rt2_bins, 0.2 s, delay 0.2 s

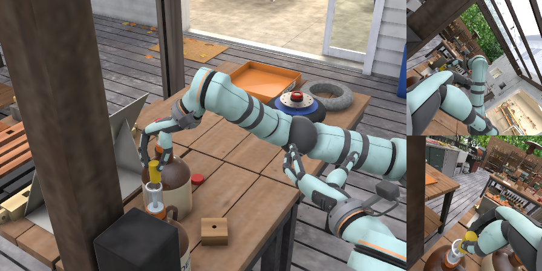R 761 -138 344, 17 31 -93, 88 -47 0, 16, tips 13 23 104, 17 51 105, 4 52 106. L 457 9 468, -30 -94 17, -94 32 9, 81, tips 13 10 103, 18 -89 104, 3 -89 105. Base. Camera 640 616 898, 2 -84 -54, -100 0 -2

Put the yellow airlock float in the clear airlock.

0 128 128 119 128 128 128 253 128 128 128 128 128 128 128 128 128 128 128 128 128 128 128 0 128 128 128 128 128 128 128 128 128 128 128 128
